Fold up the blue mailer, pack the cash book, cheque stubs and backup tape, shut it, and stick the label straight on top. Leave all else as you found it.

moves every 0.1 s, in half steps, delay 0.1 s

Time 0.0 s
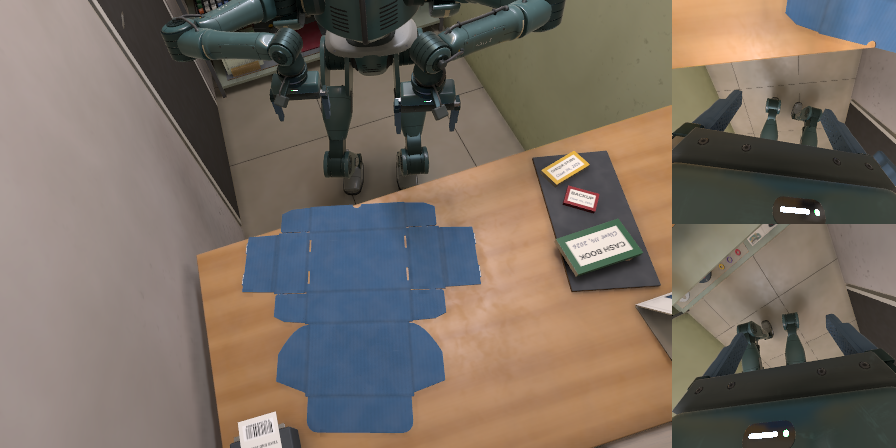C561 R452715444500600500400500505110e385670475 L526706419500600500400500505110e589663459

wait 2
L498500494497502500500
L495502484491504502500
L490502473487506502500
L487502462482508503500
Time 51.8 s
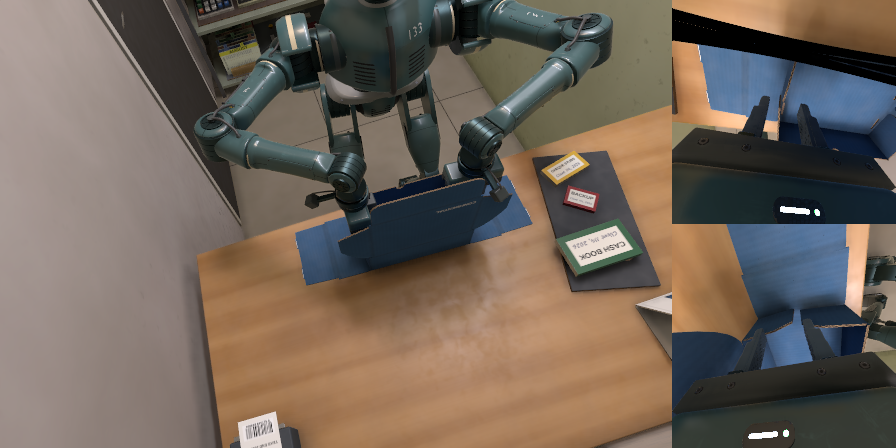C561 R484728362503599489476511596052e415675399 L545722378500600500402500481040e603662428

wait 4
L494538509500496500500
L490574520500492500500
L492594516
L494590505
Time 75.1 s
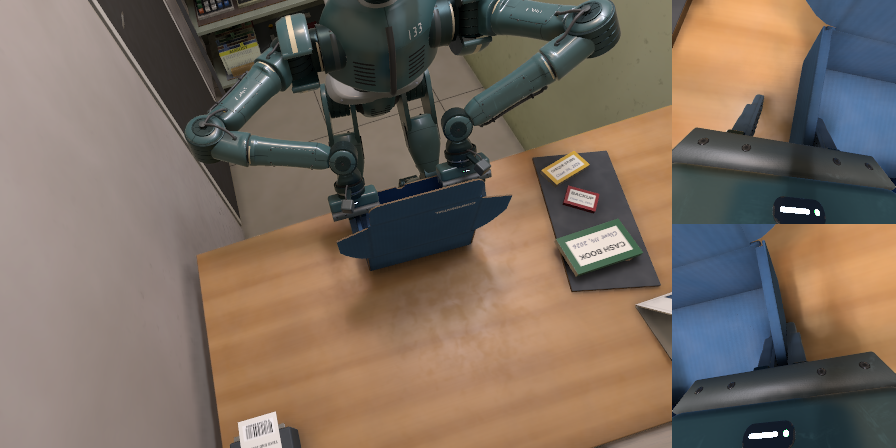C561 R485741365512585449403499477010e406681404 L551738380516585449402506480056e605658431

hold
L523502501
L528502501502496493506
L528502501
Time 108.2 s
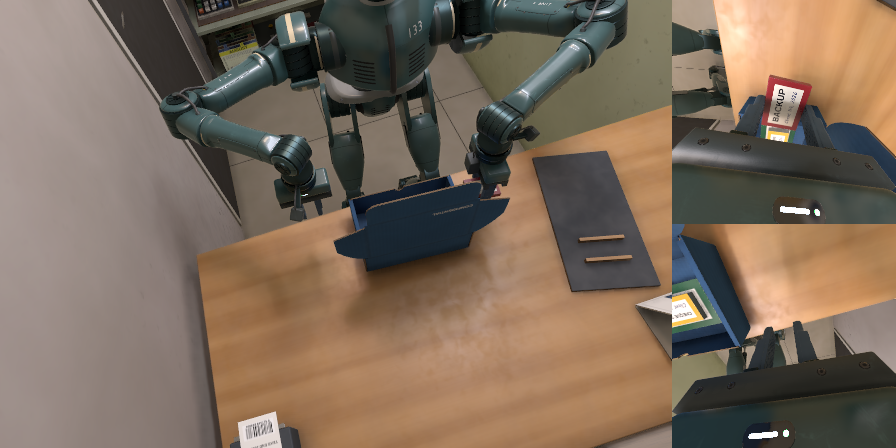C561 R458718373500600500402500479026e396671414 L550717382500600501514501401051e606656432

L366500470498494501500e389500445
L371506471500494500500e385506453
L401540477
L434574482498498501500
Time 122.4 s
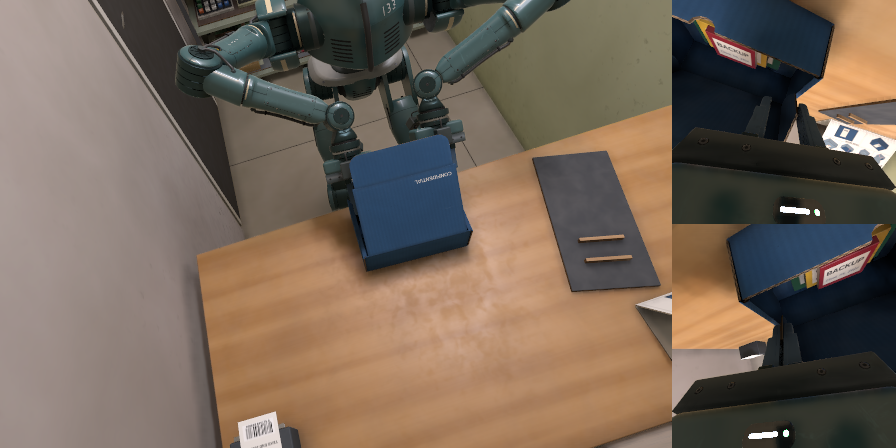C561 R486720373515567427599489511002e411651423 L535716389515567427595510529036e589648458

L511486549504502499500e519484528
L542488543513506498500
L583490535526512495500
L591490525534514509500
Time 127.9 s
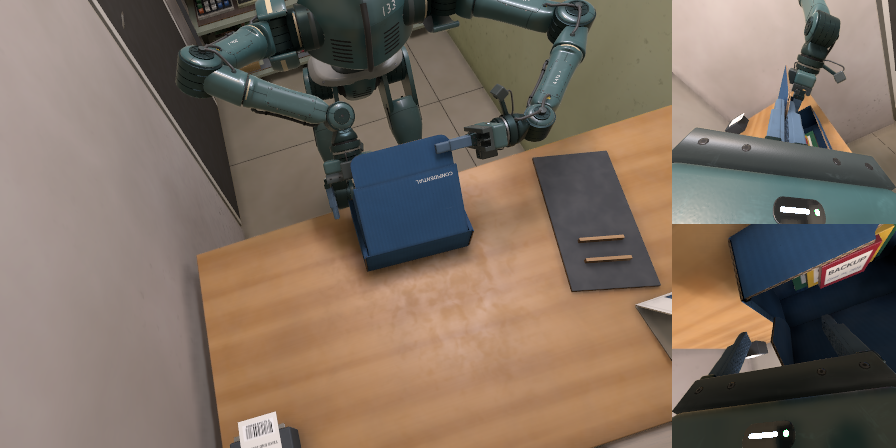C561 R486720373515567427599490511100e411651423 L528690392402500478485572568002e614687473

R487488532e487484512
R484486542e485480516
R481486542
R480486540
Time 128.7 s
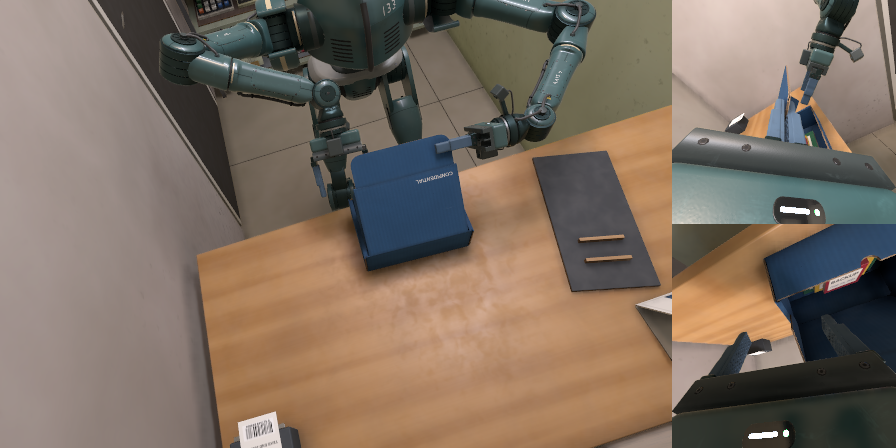C561 R477715385515569430599492513100e400647430 L528690392402500478485572568002e614687472

R421492481519486516500e429542538 L498502501499500498500
R457476462516490511500e468522517 L497512510493500498500
R492460439514496505500e512492493 L496524518484500495500
R520446416512500503500 L495538526474500495500
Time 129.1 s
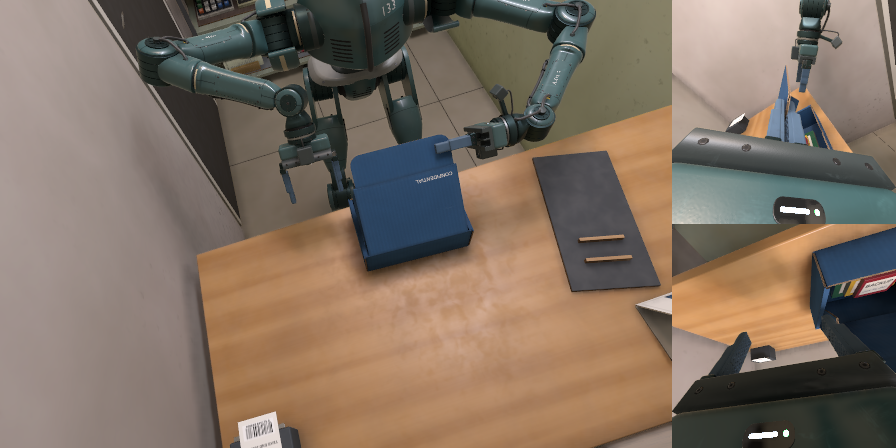C561 R461713380514579441598499522100e385654437 L528691393402500478485573566002e614687473

R537442405512500503500 L494548529467500492500
R564464412512500503500 L493556530464500492500
R594488425510500503500 L494560529463500490500
R614508443507500502500 L495564526461500491500
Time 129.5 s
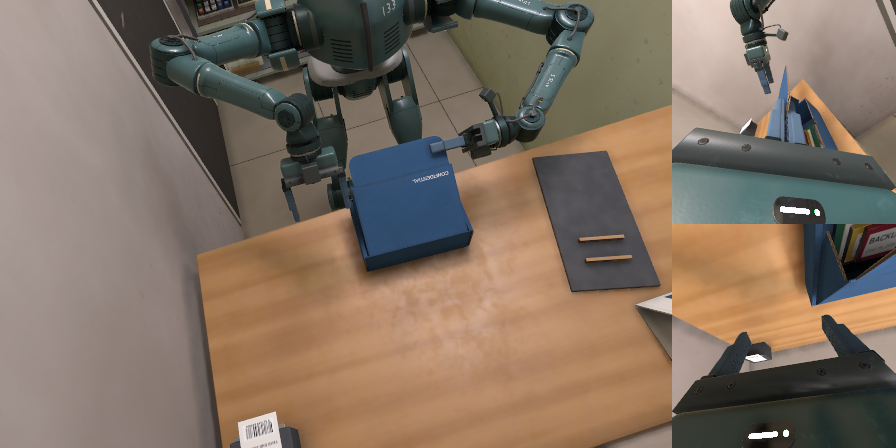C561 R469702362512585448598500522100e399650429 L526700399402500478489587548002e616693477

R623518454506500501500e628506455 L495566524461500491500
R623526461506500501500 L497566520461500491500
R623530464503500500500 L498558514466500491500
R622540477 L500520503488500497500
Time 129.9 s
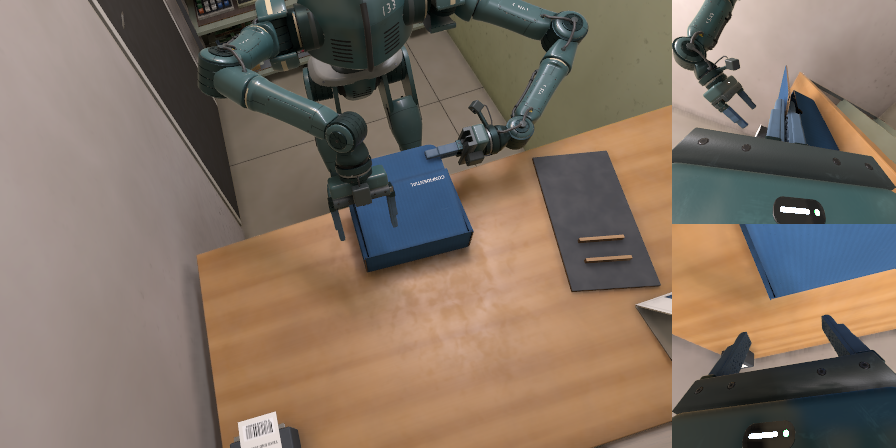C561 R493705351510588453598500522100e426651419 L525714404402500478495598521002e616702481

R620550488500500500500 L501478494514500502500e502480493
R618558497 L503450488532500506500e504462489
R608562505497500500500 L504440482538500507500e503458488
R580560508494500499500 L506440478538500507500
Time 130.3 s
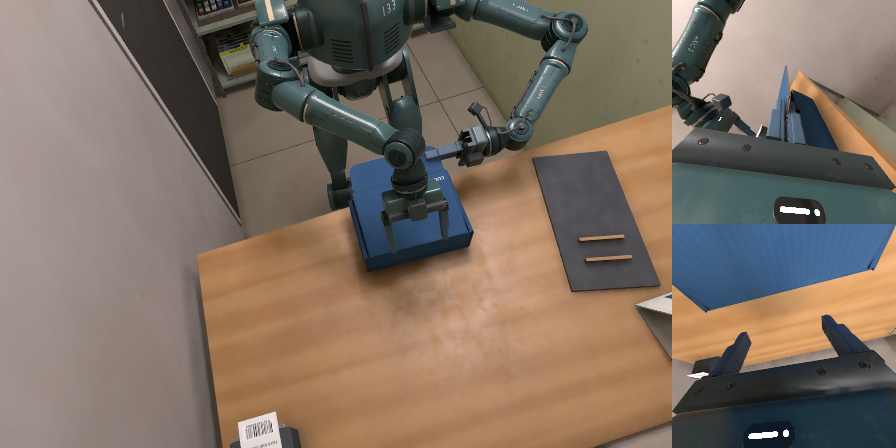C561 R518714347510588454598500522100e453661417 L525712404402500478494597525002e617700480

R547558510493500498500 L505444476535500507500
R520552510493502498500 L505454479530498507500
R504544509494500499500 L502464483524498505500
R499524506 L503480490512500503500
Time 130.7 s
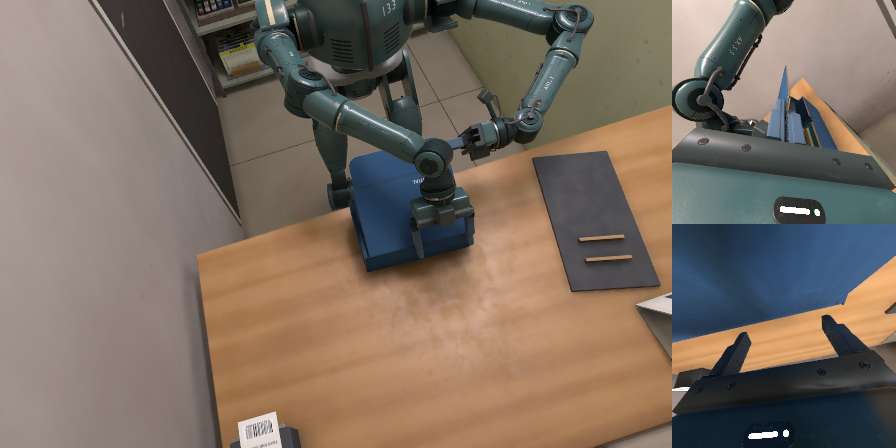C561 R530727349511587451598500522100e463668418 L526700399402500478489587548002e616693477

R497510502
hold
hold
L500500500500500500516
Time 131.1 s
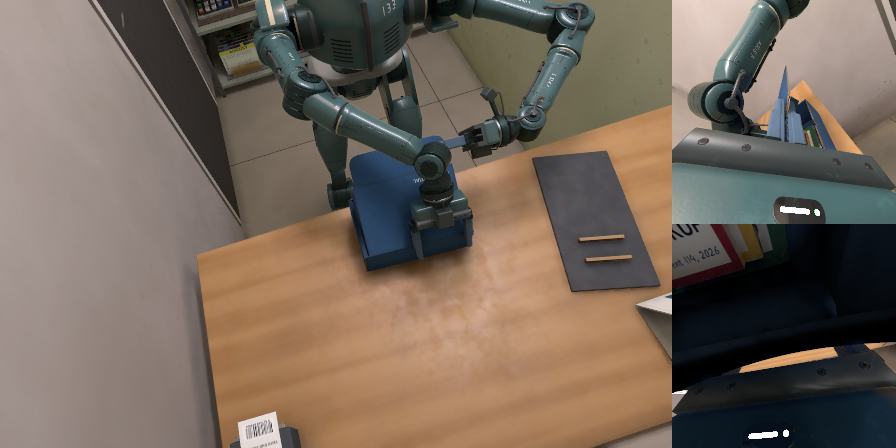C561 R530729350511586450598500522100e462669417 L527698398402500478488584553002e616691477

hold
hold
hold
L500498503
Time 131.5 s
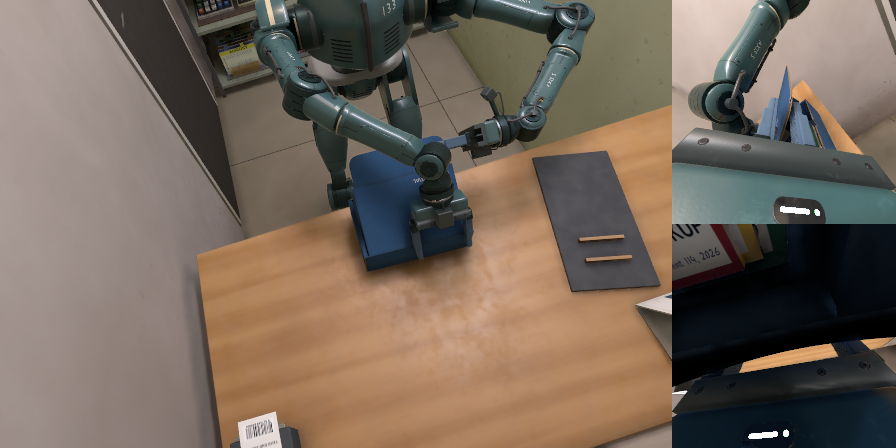C561 R530730350511586451598500522100e462669417 L527698398402500478488584553018e616691477

R503502500 L496486518
L492472536
R504502505 L492466546503498500500
L492468543
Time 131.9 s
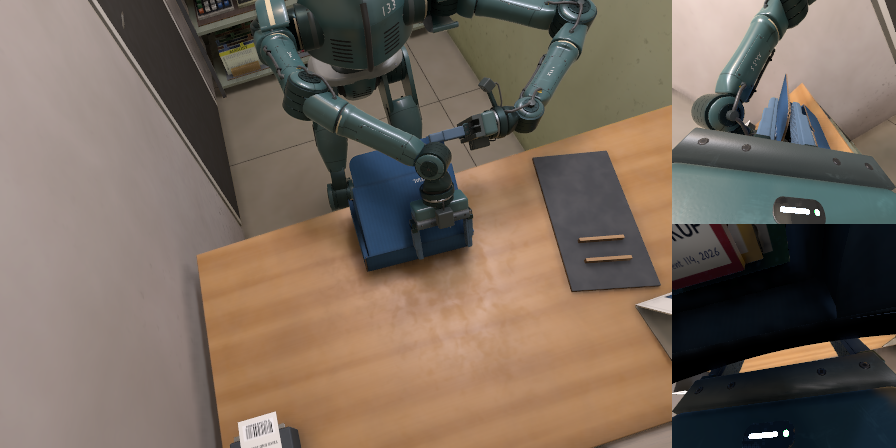C561 R530730350511586451598500522100e463669417 L525694403402500478488584554018e618690479

R502500503 L496480528
hold
hold
hold
hold
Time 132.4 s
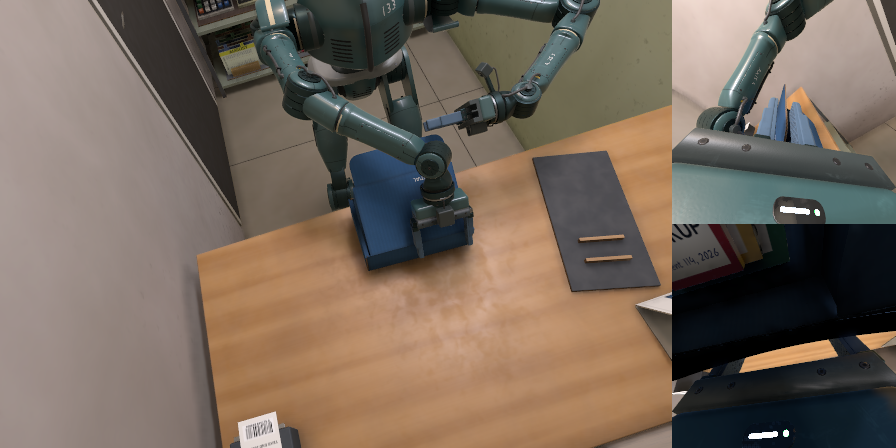C561 R531730351511586450598500522100e462669417 L525691408403500477487583554018e620688484

L498496507484500495482
R500500500 L495492514466500491500
L494490515450502487500
R500500503 L490492510441504484500
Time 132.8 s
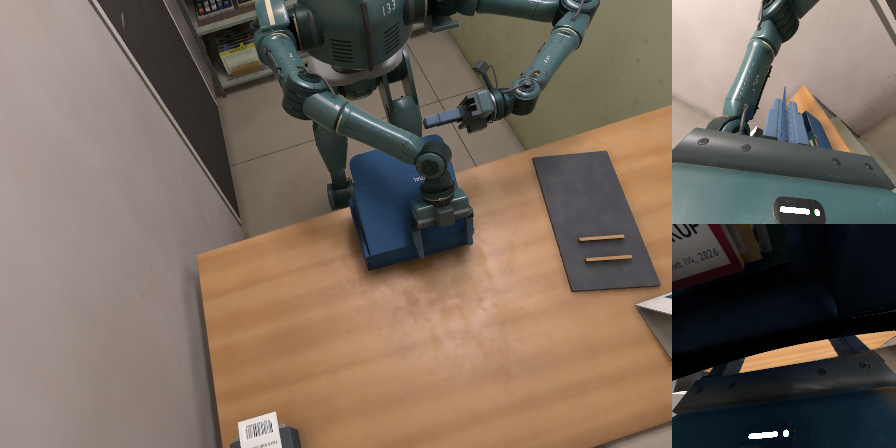C561 R531730351511586450598500522100e462669417 L524689409403500477491591540003e620688485

L489496506437504482500e497500492
L488500501438504481500e497502492
R498500501 L489500498438504481500e496506491
L488502497438504481500e494508489
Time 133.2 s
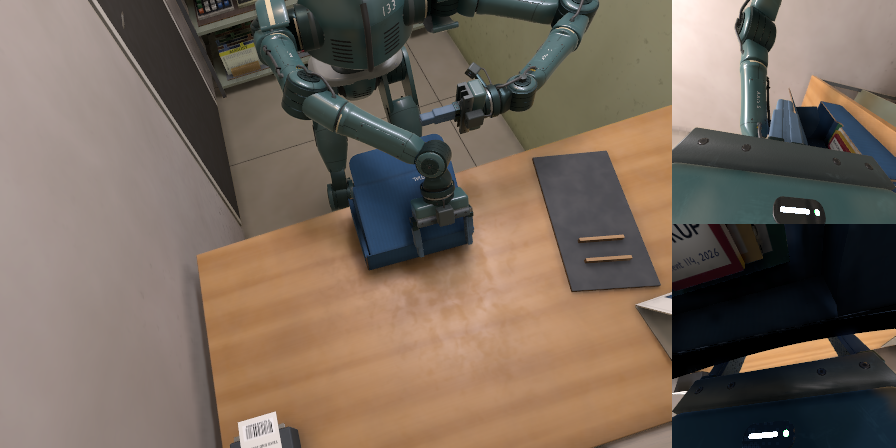C561 R531730351511586450598500522100e462668417 L522689410402504479505600496000e620689484

R498502501 L488504497437506479500e495506486
L488502497437506479500
L489502496440504480500
R501500502 L489502496440504480500
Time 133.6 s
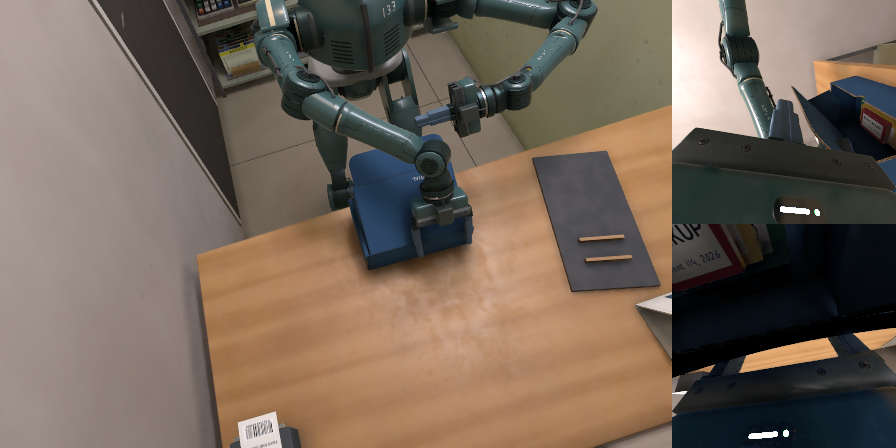C561 R530730352511586450598500522100e462669417 L519689410402509480518586451000e619691481

R500500503 L488504497441504481500
L489502498448504484500
L494500499467502489500
hold
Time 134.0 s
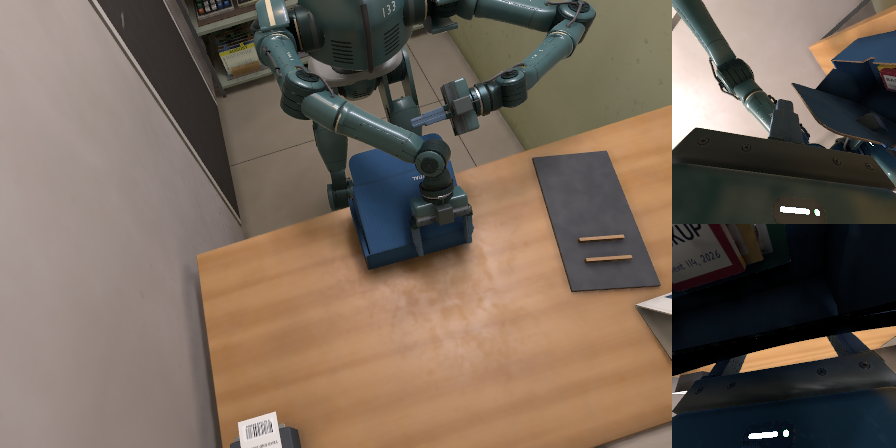C561 R530730352511586450598500522100e461668417 L517690409403514478526557422000e618692480

hold
L501510494500500500500
L503520488497500500500
L504524485496498498500
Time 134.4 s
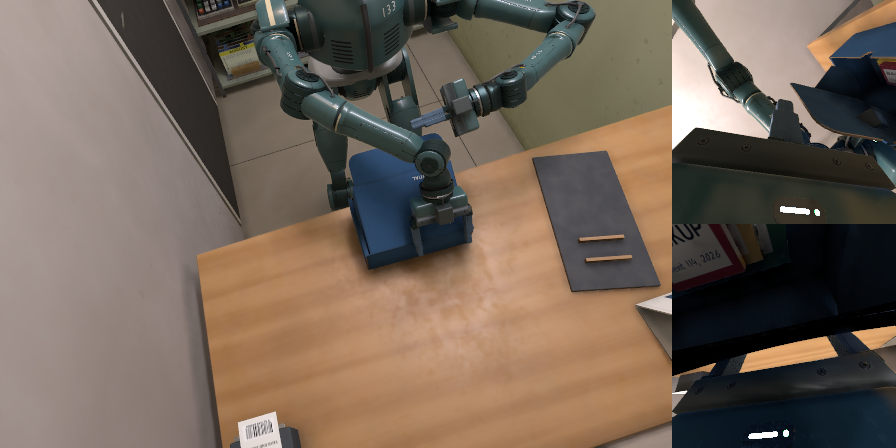C561 R530730352511586450598500522100e461668417 L517691408404514478526555420000e618693480

L500522487497498500500
L499524496497500500500
L500528503
L501534504
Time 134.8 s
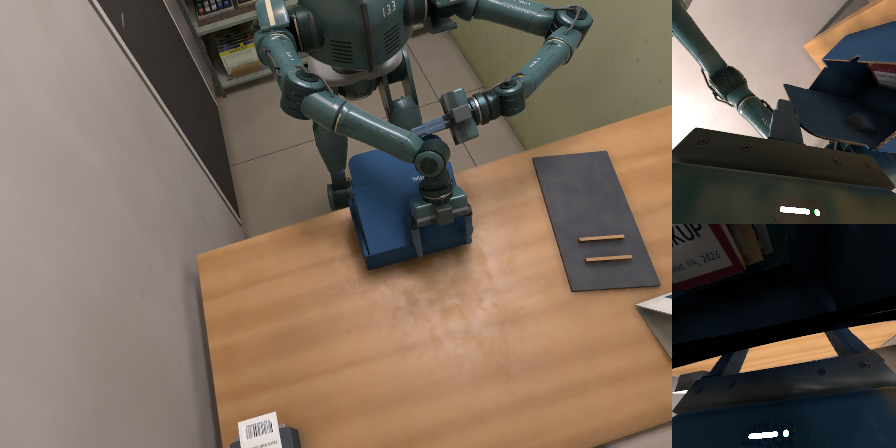C561 R530730352511586450598500522100e461668417 L517696407404514477527552419000e617695479

R502502503500500500500 L500538503
L500540500
L500538497
L501538492
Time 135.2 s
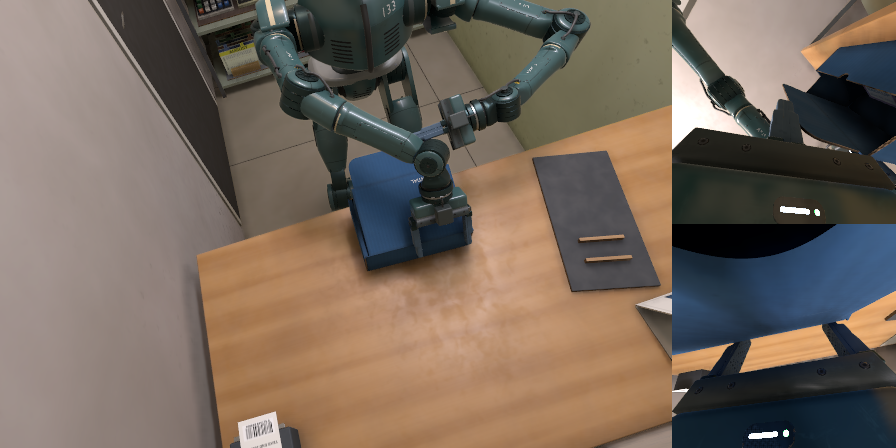C561 R530729351512585449597500523100e461668417 L517703409404514478526552419000e617699481

L503540488
L507540480500496500500
L510538473e492510493
L512536466
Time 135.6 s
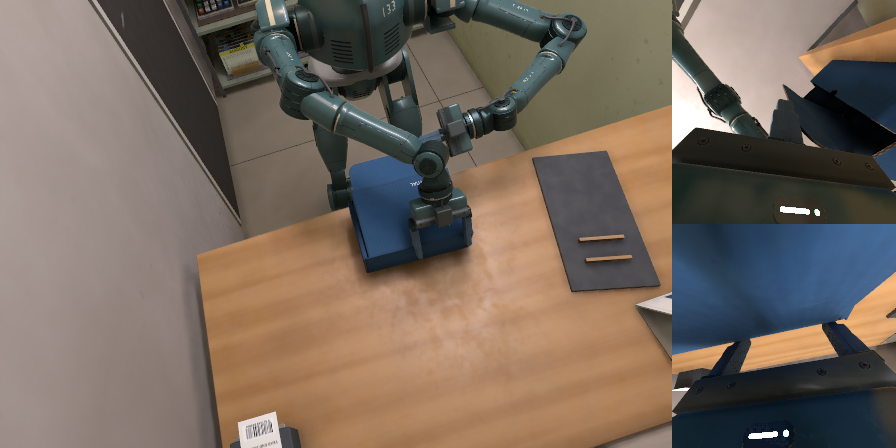C561 R530729350512585448597500522100e461668417 L516710409403514479525553419000e616703481

L513534463
L508522477
hold
L501500494
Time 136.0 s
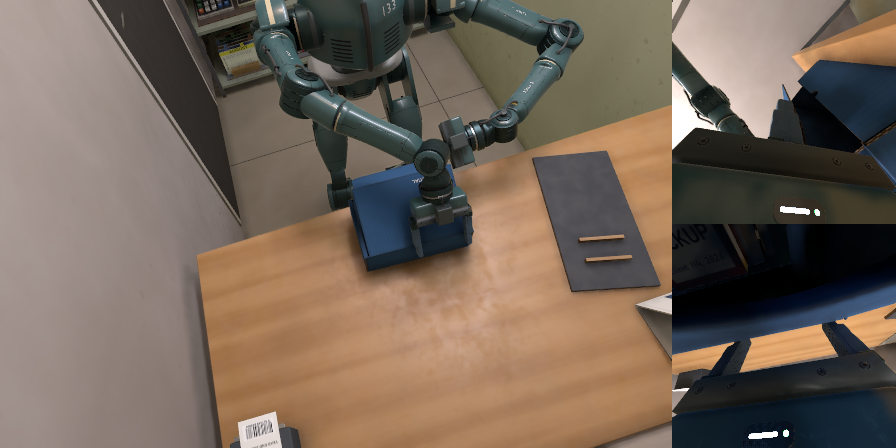C561 R530729351512585449597500522100e461667417 L518715405404514477527553419000e615705479

hold
L502502493
R502508509 L505510484497502500500
R502508509506500501500 L508518474494502499500
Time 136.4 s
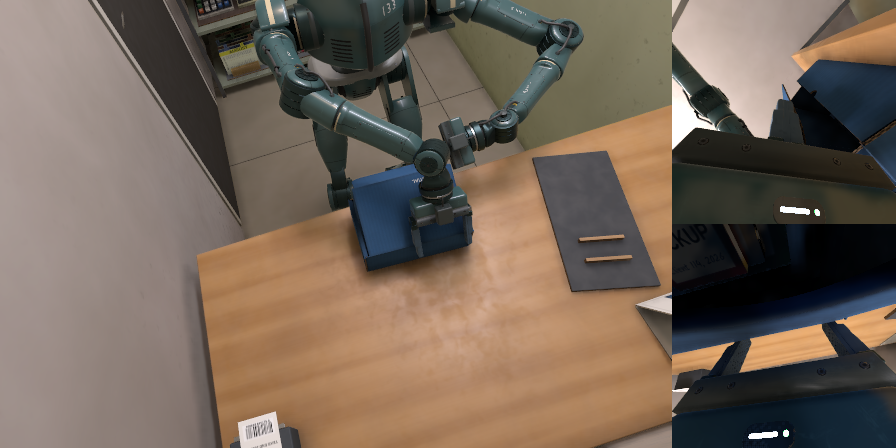C561 R530729351512585449597500522100e461668417 L518716404404514477527552419000e615705479

L509514466496502498500
R500510507506500501500 L511504464499502498500
R500510507506500501500 L509488466
R500510507507500502500 L509478468497500500500
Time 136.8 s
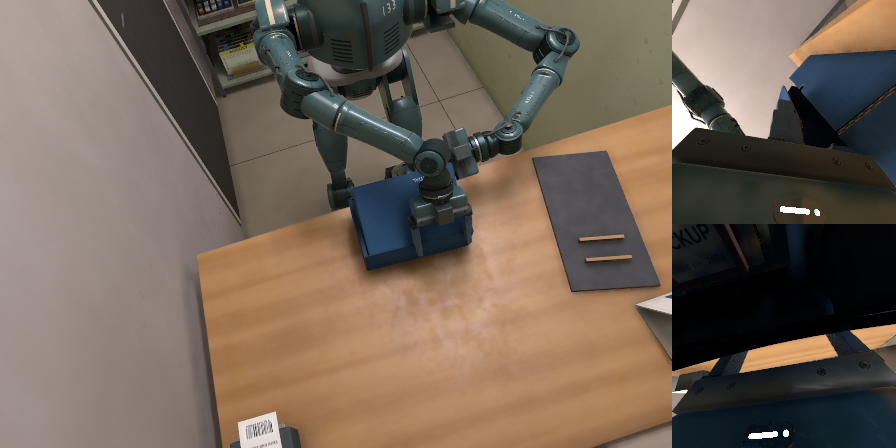C561 R530729352511586451598500522100e462668417 L519718398403514479525550417000e612707476

R500510507506500501500 L508472474489500498500
R502510506506500501500 L506476478485500496500
R502510506 L505484484488500497500
hold
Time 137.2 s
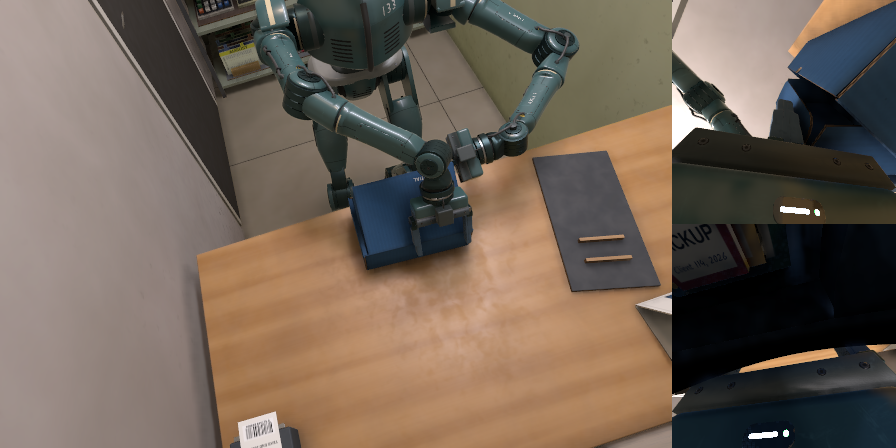C561 R530729352510589455598500522100e462669417 L520713394403514479525544414000e611706473

hold
hold
R502506503492500499500 L503502500496500501500
R502504503483500498500 L501508504492500499500
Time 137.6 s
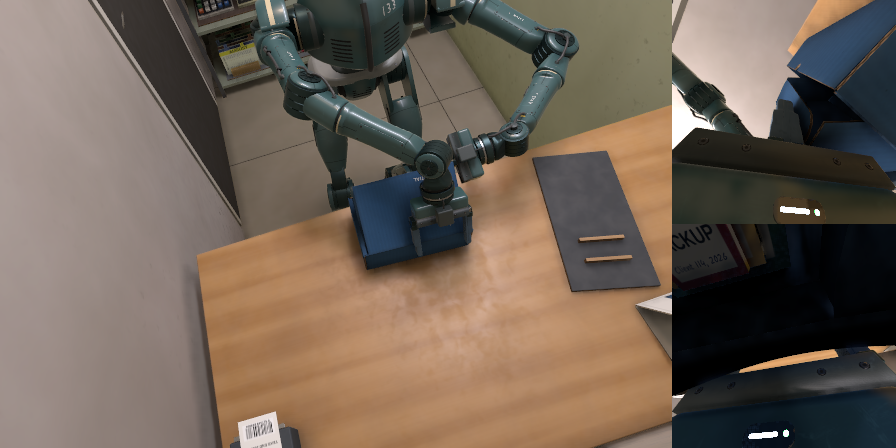C561 R530729352510589455598500522100e463669418 L520713394403514479525542413000e611705472

R501504502476500495500 L500514507488500497500
R503502500474500495500 L499514506488502497500
R502502499472500493500 L501516504488502497500
R503502500472500493500 L501516502486500498500
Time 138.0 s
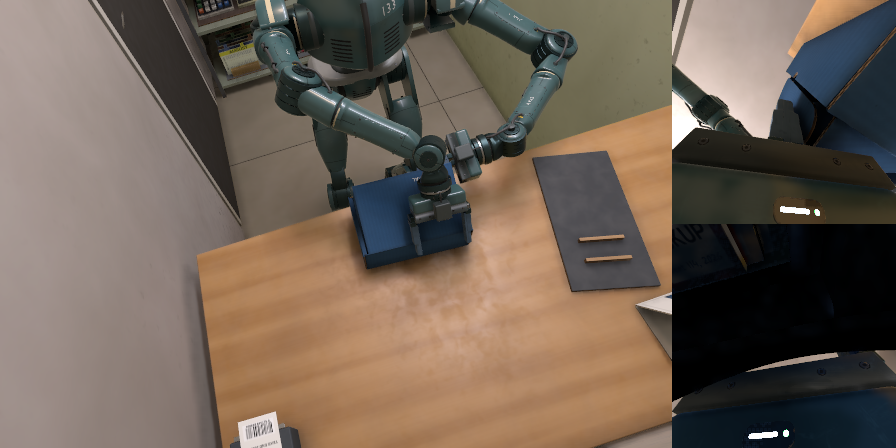C561 R530728352513580442598500521100e460665417 L520716396403514479525535409000e611707474

R501504502476500495500 L501516502486500498500
R501504502479500495500 L501512502489502498500
R501504502480500497500 L500506503
R501504502480500497500 L499500506497498500500
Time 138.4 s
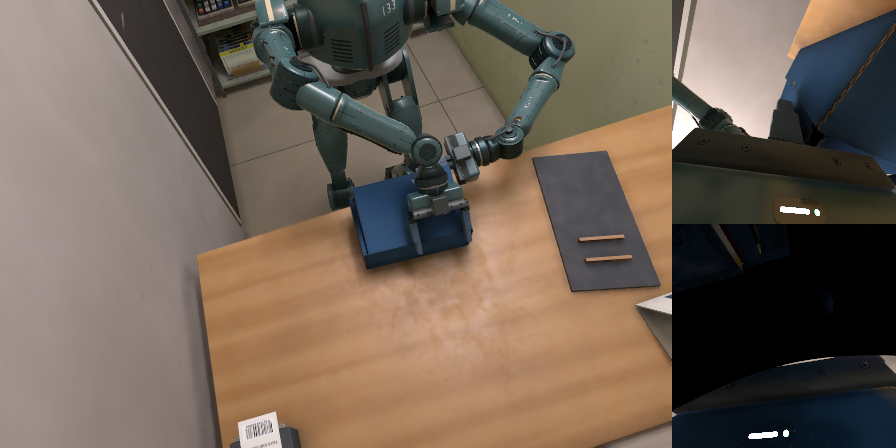C561 R530727351515570431598500521100e458662418 L520720398403514479524527407000e611710475

R502504499479500495500e496504498 L500498510
R502500496475500493500 L498502514
R503502490475500493500 L497512510
R503502488475500493500 L498520507
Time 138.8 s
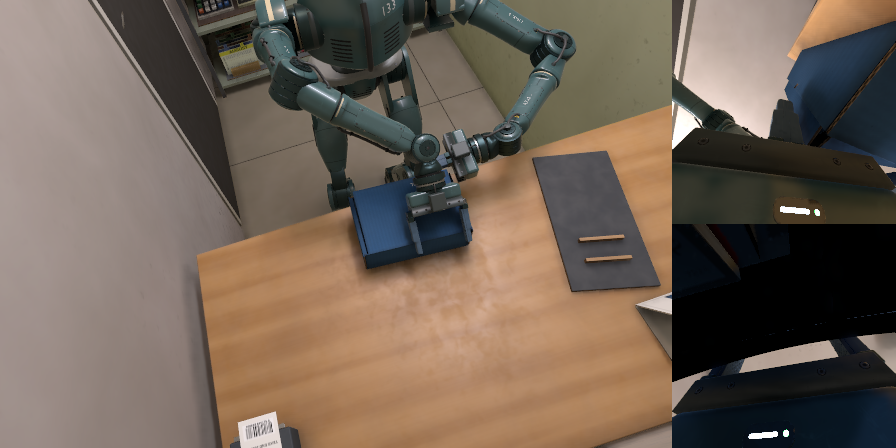C561 R530727351518559421598500522100e458661418 L519720400403514478525526407000e612710477

R504506485479500495500 L500524503
R502506486482500496500 L500522503
R503508490
R502510496496500498500
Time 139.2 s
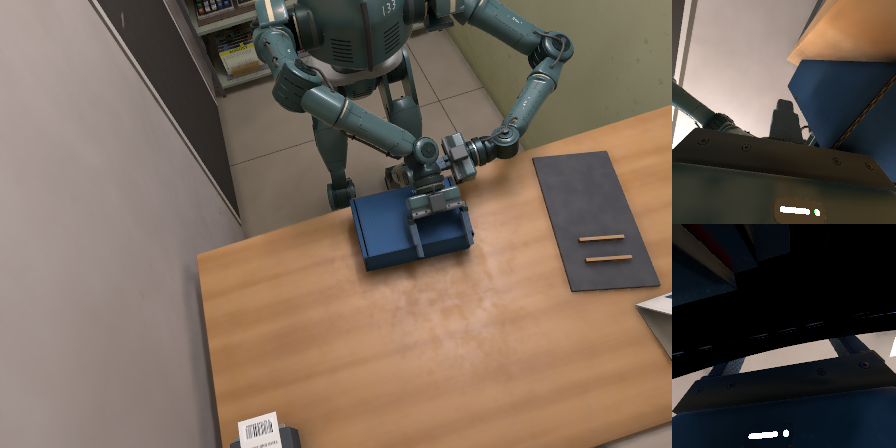C561 R531726349519548414598500522100e459663418 L519725401403514478525526407000e611712478

hold
L500502497
R499506498500500500460 L502500499500502500536
R488486504505496506460 L506492501
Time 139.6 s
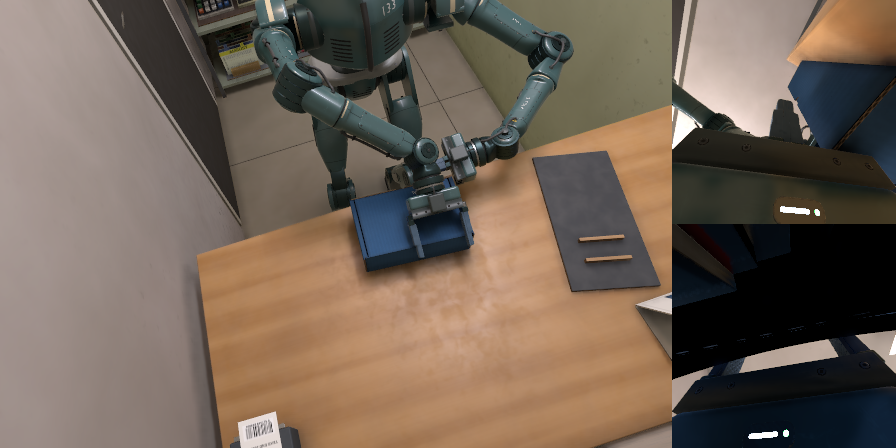C561 R531726349519547414598500522100e460664418 L519725401403514478525526407000e611712478

R472462509511492514460e455470496 L508482504500500500500
R441440514519486528460e428446501 L510472507
R410442517524480542460 L513466508
R394458501518474544460 L516462505499500498500
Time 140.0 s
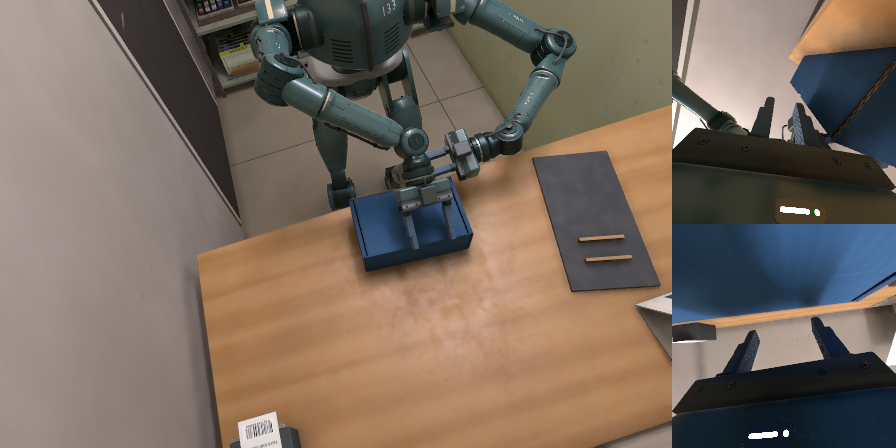C561 R522718351517558421595512529068e451657418 L521721402403514479524526407032e612711479

R383476480505472541462e398476503 L518460501499502496500
R377492462497472537500e394504499 L517466490497504490500
R378498453492472536500e396518500 L512476476496506481500
R380500452491472534500e400530502 L508490467495508476500
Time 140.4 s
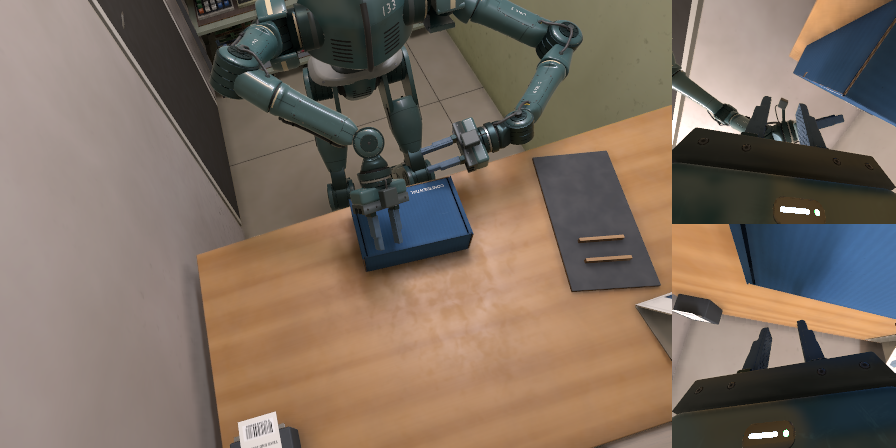C561 R497714346513565425580537547032e430651419 L525713401404519480524523406036e614705479

R383500453489474533500e404530509 L507498462495508476500
R380500452489474533500e409532515 L506504461495508476500
R381500451491472534500e420528520 L503504460494508475500
R379500451489472536500e424534522 L501504462494508475500
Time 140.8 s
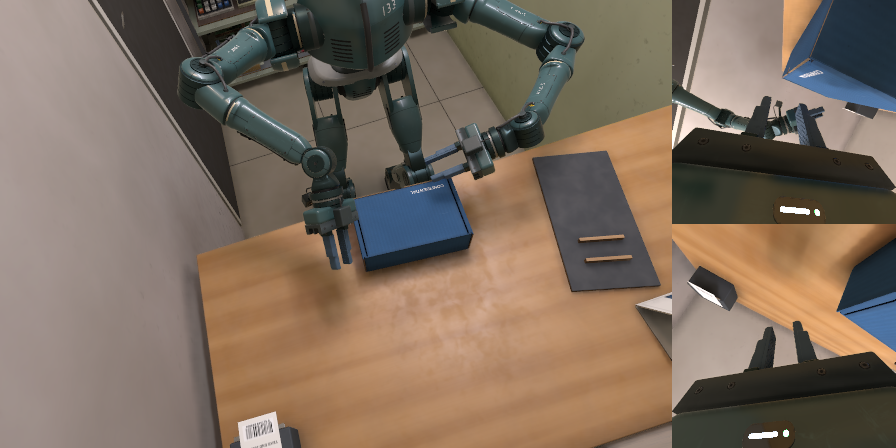C561 R472714337513563423558558557026e410657421 L526712393408535485521515403036e611699470

R381500451488472534500e433528524 L504504462495508476500
R383500453489474533500e441532524 L504504462495508476500
R383498453491474534500 L503504460492508476500
R381502454491472534500e457526522 L503504463493508478500
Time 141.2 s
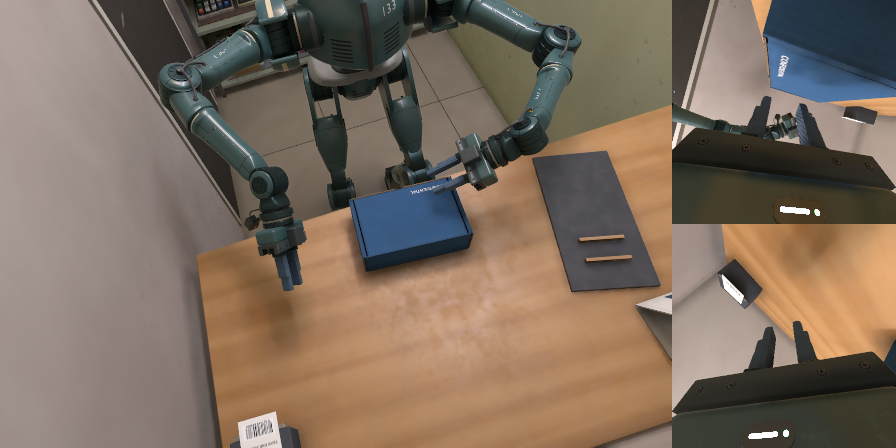C561 R446714326513560421529574561026e395663426 L526713385414551489517507402036e605694461

R383500453489472533500e466528515 L503504468495508479500
R387502455489472533500 L503504470496506481500
R393500457491474532500 L502502476496504485500
R430500472493482520500 L502502486498502491500
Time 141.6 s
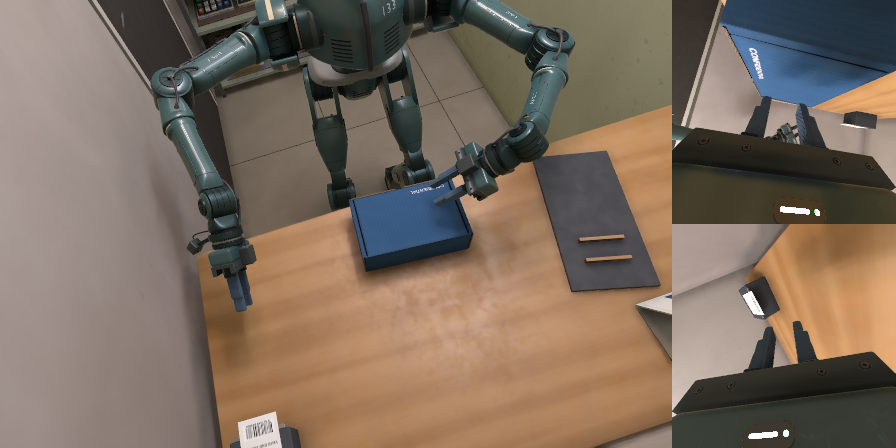C561 R421714317514558420499581559026e387669429 L527714378422562491513501401036e599689454

R472500489497492510500
hold
L500500500
hold
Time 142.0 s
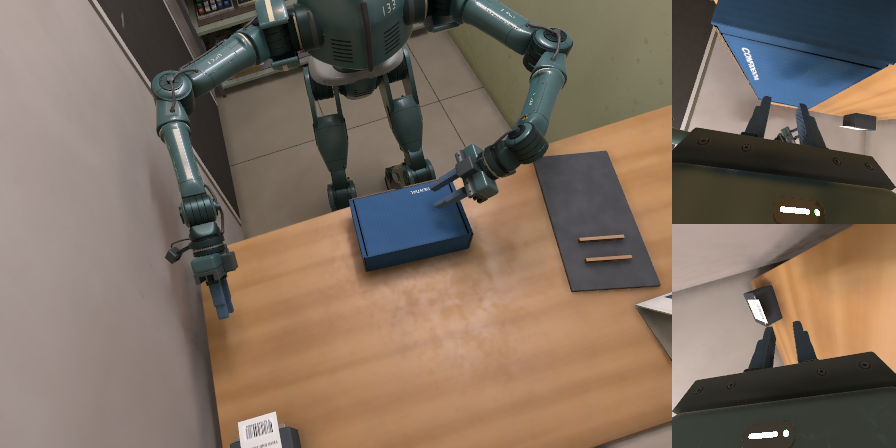C561 R415714314515557420490582557026e386671430 L527714377424564491512500401036e597687452

R500500500
B503500501
B513497504
B528494508
R500506497500500500500 L499504496 B542490513
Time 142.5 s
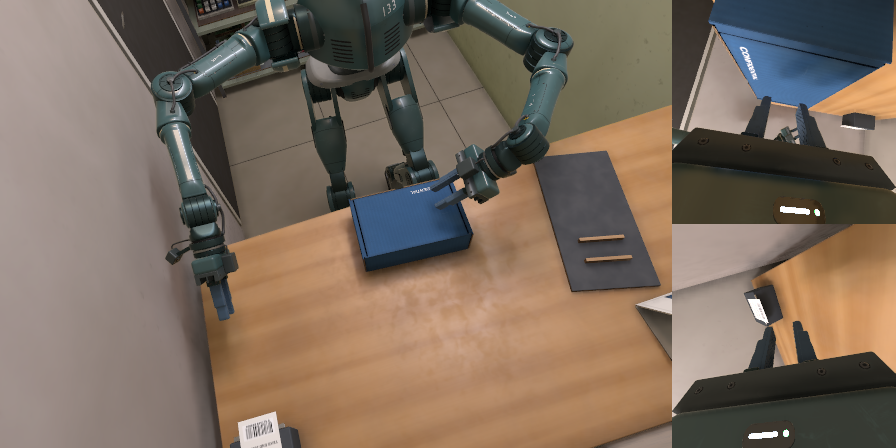C561 R416713313515557419490582556026e387671427 L528713376424564490512500401036e597687451

B551489516
B554488517
B551489516
B542491513
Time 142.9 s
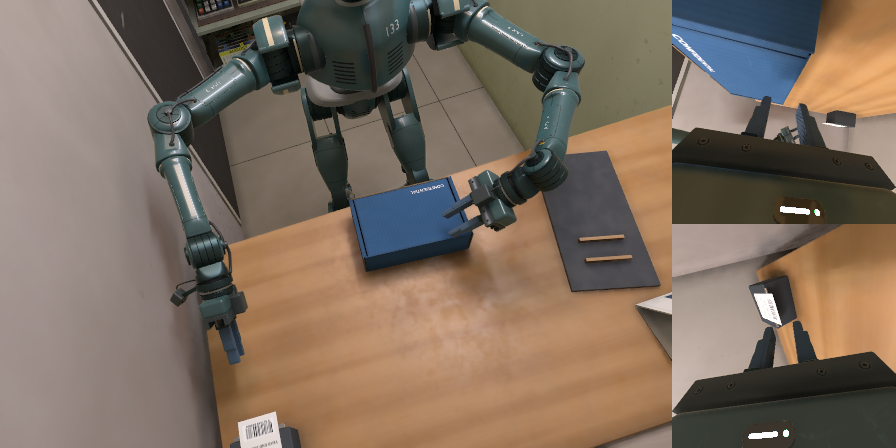C561 R424714289518557420487582556026e390671403 L533714356424564487517500401036e599687435

B528494508
hold
R500496503
hold
